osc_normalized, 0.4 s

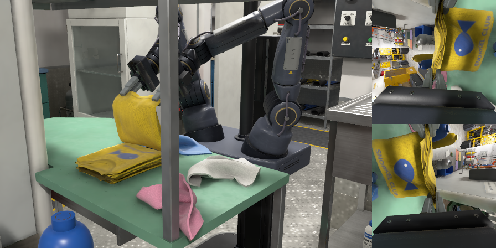R 491 -91 1057, 82 4 -57, 57 3 82, 7. L 483 44 1058, 82 4 -57, -56 -3 -82, 7. Base. Camera 1203 827 1267, -71 -66 -26, -68 73 0

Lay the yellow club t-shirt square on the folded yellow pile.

[0.142, -0.001, -0.056, -0.001, 0.019, 0.013, 0.88, 0.141, 0.005, -0.061, -0.001, 0.015, 0.001, 0.87, 0.000, 0.000, 0.000]
